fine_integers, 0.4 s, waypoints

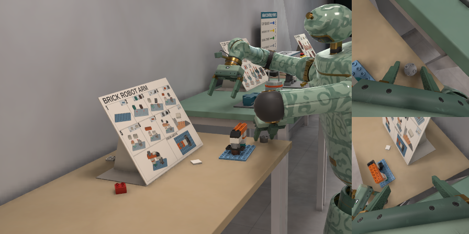R 534 -225 942, 41 40 -82, 70 -71 0, 109. L 385 -127 782, 11 -61 -78, -98 -18 0, 54. Base. Camera 708 1354 1230, 1 -97 -23, -100 0 -5
53385,-22504,94237,-25864,-10565,-8146,10932,38531,-12679,78180,20102,-16814,7027,5431,0,0,0

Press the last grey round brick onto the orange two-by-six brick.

53393,-22486,94229,-25864,-10565,-8143,10932,38526,-12686,78112,20105,-16814,7029,2931,-5,-22,1
